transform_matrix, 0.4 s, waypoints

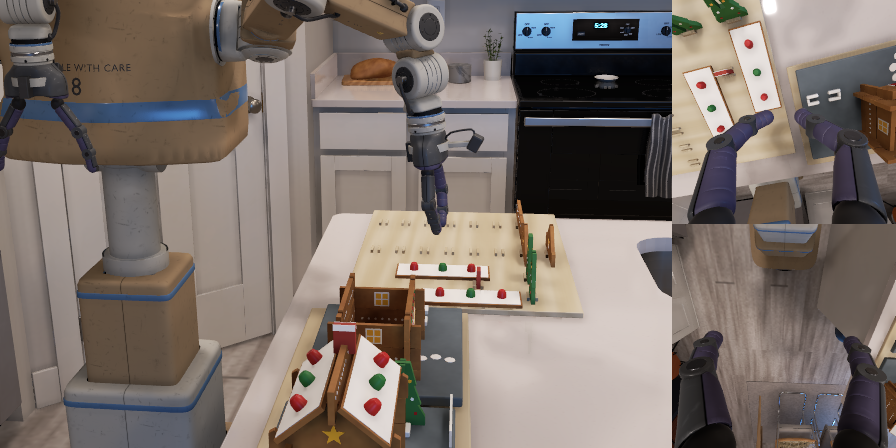R 347 7 290, 0 0 -100, 0 100 0, 126, tips 0 -74 146, 0 74 147. L 194 589 163, 2 13 -99, 98 -19 0, 22, tips 0 19 146, 0 -19 147. Base. Camera 1588 616 604, -94 -13 -30, -13 99 -2
right matrix: -1.000 -0.001 -0.002 0.347 -0.001 1.000 -0.002 0.007 0.002 -0.002 -1.000 0.290; gripper: 0.126; thumb: 0.000 -0.074 0.146; index: 0.000 0.074 0.147
left matrix: 0.191 0.981 0.022 0.194 0.972 -0.192 0.135 0.589 0.137 -0.004 -0.991 0.163; gripper: 0.022; thumb: 0.000 0.019 0.146; index: 0.000 -0.019 0.147
base: 0.000 0.000 0.000

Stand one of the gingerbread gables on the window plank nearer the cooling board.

right matrix: -1.000 0.000 -0.001 0.347 0.000 1.000 -0.002 0.007 0.001 -0.002 -1.000 0.290
left matrix: -0.353 0.934 -0.056 0.105 0.925 0.358 0.129 0.640 0.140 -0.006 -0.990 0.159; thumb: 0.000 0.020 0.146
